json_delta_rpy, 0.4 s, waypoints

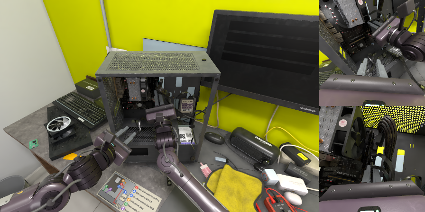R 689 7 322, 89 13 44, 1 -96 27, 5. L 540 114 242, 89 -38 -25, -46 -79 -41, 26. Base. Head 0 38. Camera 141 2 680, 79 0 -61, 0 -100 0

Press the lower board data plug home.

{"right": {"position": {"x": -4.0, "y": 0.3, "z": 3.4}, "rotation": {"roll": 0.0, "pitch": 2.8, "yaw": -0.6}, "grip": 0.00}, "left": {"position": {"x": -0.6, "y": -0.2, "z": 0.3}}, "base": {"forward": 0.3, "left": 0.0, "turn_left": 0.0}}
